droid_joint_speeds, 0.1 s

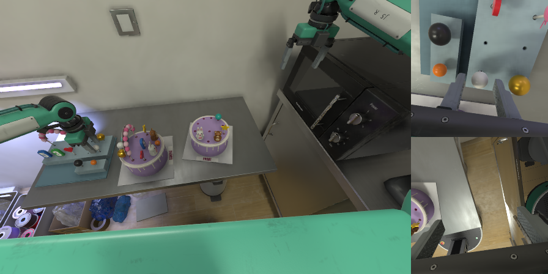R joints 103 51 -88 81 -83 103 -149, 653 -379 349, 0 1 -100, 0 -100 -1, 110. L joints 87 70 -104 102 85 -74 -53, 539 443 82, -1 1 -100, 100 7 -1, 42. Torso joints 669. Base. Camera 130 -5 633, 61 -4 -79, -7 -100 0

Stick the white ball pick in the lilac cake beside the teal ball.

[0.00, 0.00, 0.00, 0.00, 0.00, 0.00, 0.00, 0.00, -0.08, -0.02, -0.02, -0.01, -0.05, 0.09, 0.02, 0.61, 0.000, 0.000, 0.000, 0.00]
